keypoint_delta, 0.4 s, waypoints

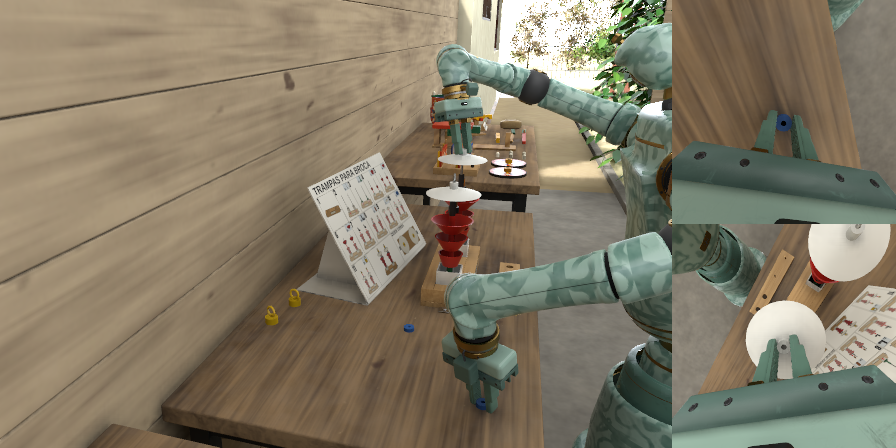R 308 276 1347, 12 97 -23, -90 0 -44, 17. L 234 580 772, 18 97 16, 66 0 -75, 21. Base. Camera 1344, -1 33 95, 100 2 0

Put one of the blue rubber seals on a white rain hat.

R500534500497500497505500501 L500501500497499503503499496 B500500500
